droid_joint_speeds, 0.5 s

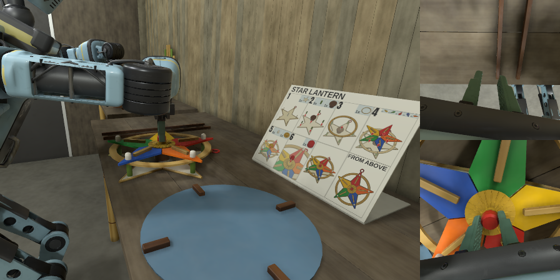R joints 113 26 -85 102 85 -93 -94, 486 -83 84, 0 0 -100, 18 98 0, 28. L joints 129 74 -90 127 -83 96 -139, 397 337 157, -1 0 -100, -20 -98 0, 28. Torso joints 366. Base. Camera 265 -899 338, 43 85 -30, 90 -44 3

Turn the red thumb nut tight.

[-0.03, -0.01, 0.04, -0.01, -0.02, -0.04, 2.20, 0.84, 0.00, 0.00, 0.00, 0.00, 0.00, 0.00, 0.00, 0.75, 0.000, 0.000, 0.000, 0.000]
